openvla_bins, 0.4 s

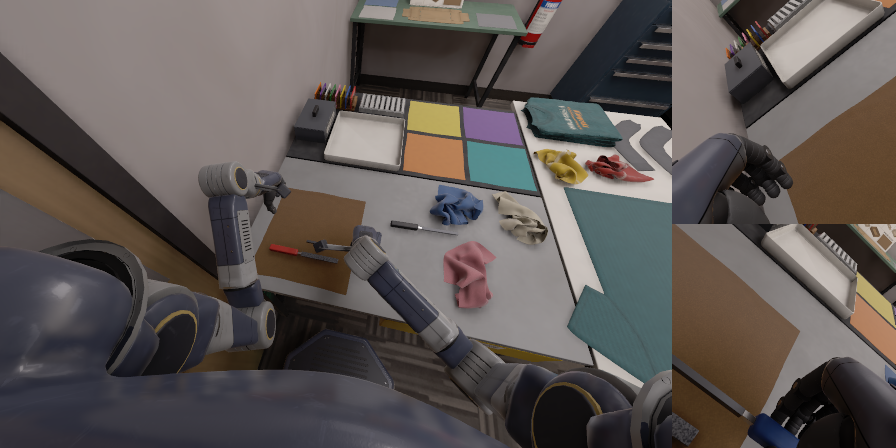R 66 79 694, 0 53 85, 18 -84 52, 15, tips 15 30 124, 21 61 126, 4 61 125, -12 60 122, -28 57 109. L -171 -65 673, 1 53 85, -22 83 -52, 44, tips 15 -17 125, 21 -76 125, 4 -76 126, -13 -76 122, -27 -78 109. Base. Head 12 58. Camera 1462, 0 -53 -85

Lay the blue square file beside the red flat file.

76 124 143 128 128 128 2 128 128 128 128 128 128 128 128 128 128 128 128 128 128 128 125 117 127 128 128 128 116 128 128 128 128 128 128 128 128 128 128 128 128 128 128 128 128 128 128 128 128
